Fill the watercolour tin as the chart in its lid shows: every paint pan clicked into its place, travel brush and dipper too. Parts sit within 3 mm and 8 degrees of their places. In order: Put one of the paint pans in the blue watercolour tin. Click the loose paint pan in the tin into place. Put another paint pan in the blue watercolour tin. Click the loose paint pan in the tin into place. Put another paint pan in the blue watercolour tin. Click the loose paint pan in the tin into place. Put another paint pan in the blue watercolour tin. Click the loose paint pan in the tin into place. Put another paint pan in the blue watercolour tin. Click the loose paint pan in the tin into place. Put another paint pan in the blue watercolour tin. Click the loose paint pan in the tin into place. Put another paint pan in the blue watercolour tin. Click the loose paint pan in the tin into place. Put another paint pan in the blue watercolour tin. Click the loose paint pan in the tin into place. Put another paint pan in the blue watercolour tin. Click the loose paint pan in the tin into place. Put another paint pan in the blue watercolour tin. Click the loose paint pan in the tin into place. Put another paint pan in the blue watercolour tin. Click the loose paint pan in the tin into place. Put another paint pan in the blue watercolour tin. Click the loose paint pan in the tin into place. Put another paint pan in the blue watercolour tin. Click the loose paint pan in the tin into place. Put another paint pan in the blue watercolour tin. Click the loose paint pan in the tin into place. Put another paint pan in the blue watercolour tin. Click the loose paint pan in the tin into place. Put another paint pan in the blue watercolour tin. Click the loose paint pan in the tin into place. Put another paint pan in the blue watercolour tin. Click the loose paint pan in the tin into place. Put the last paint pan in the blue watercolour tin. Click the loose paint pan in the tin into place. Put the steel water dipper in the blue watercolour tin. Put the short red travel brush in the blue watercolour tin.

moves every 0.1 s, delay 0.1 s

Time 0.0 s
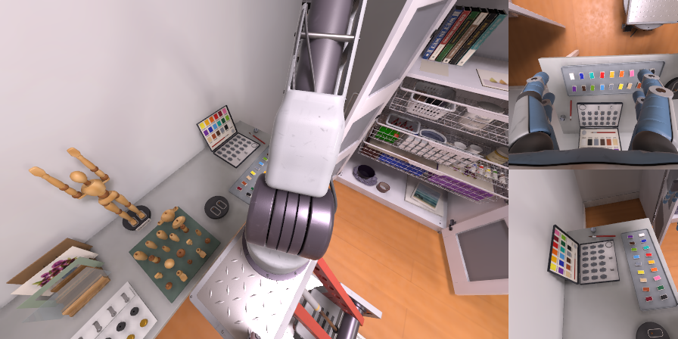C553 R544642404500600499440499420126t518426647i518574647m482574647r482426647e533498357 E447553

hold
R496499500t500504500i500496500m500496500r500504500
R491498501t500507500i500493500m500493500r500507500
R481497502500502500500t500510500i500490500m500490500r500510500
R472496504500504500500t500510500i500490500m500490500r500510500
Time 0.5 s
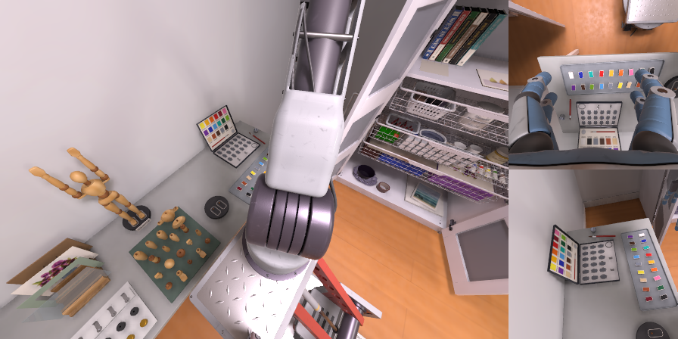C553 R539642404500600499438499421114t518435647i518565647m482565647r482435647e531498357 E447553

R462494505500506500500t500509500i500490500m500490500r500510500
R455492506500507500500t500507500i500490500m500490500r500510500
R450491506500508500500t500505500i500489500m500489500r500511500
R449491506501507500500t500505500i500489500m500489500r500511500
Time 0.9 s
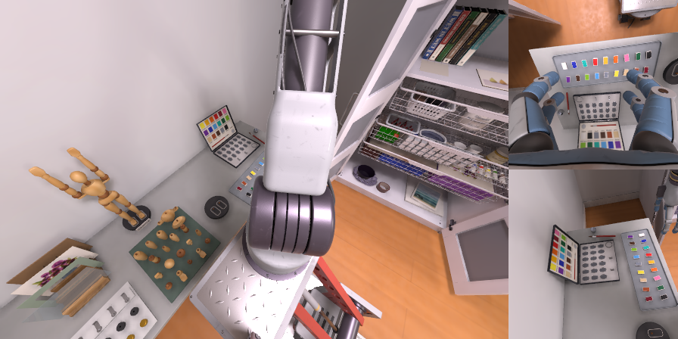C553 R524639406500600499432500427095t518444647i518554647m482554647r482446647e520496357 E447553

R453492506501507501500t500506500i500489500m500489500r500511500
R460493505500507501500t500507500i500496500m500496500r500504500
R471495504500507501500t500508500i500496500m500496500r500504500
R481497503500507500500t500505500i500500499m500500499r500500499
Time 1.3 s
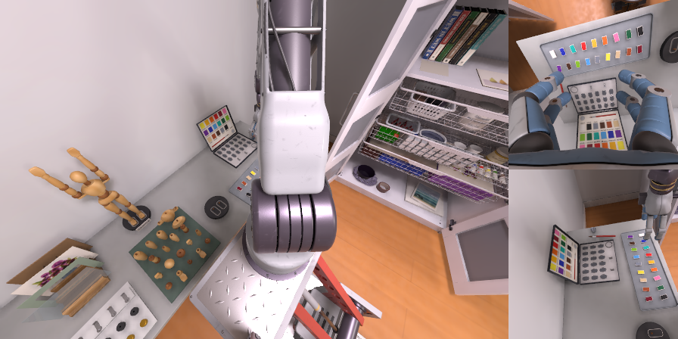C553 R506636408500600500424500435076t518453647i518545647m482545647r482455647e510495356 E447553

R490498502500506500500t500509499i500480497m500480497r500520497
Rt500498500i500499500m500499500r500501500
R499500500t500500499i500502500m500502500r500498500
Rt500508499i500497500m500497500r500503500
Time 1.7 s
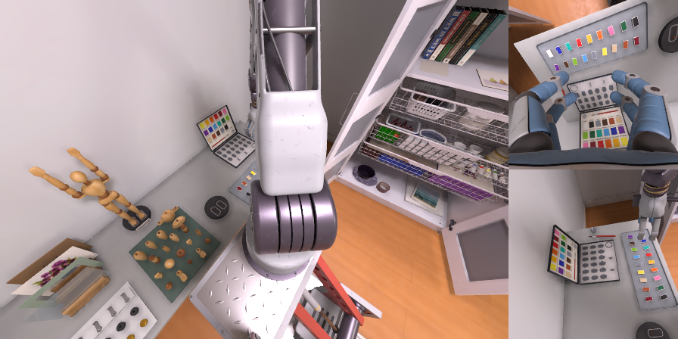C553 R505635409500600500422500438069t518454647i518539646m482539646r482461646e509494356 E447553

Rt500503500i500504500m500504500r500496500
Ri500503500m500503500
R499500500
R497500500t500498500 B499500498
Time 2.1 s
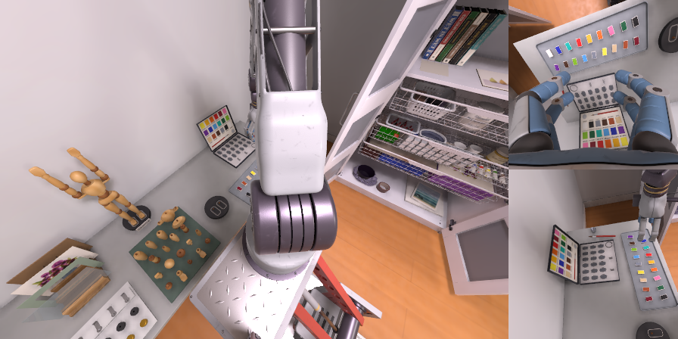C553 R504636409500600500422500438068t518458647i518542646m482542646r482458646e509495356 E447553

R496500500500499500500r500499500 B499500497
R495500500 B499500496
R493500499500499500500 B499500495
R492500499500499500500 B498500493
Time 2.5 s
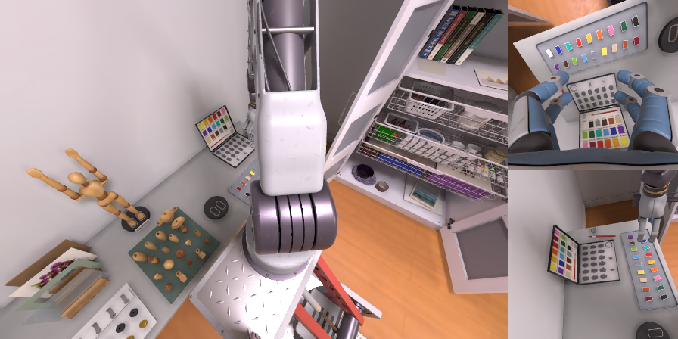C553 R503636409500600500422500437070t518457647i518543646m482543646r482457646e508495356 E447553

R490500499500498500500 B497500492
R489500499 B497500491
R487500499500498500500 B496500490
R486500499500498500500 B496500489
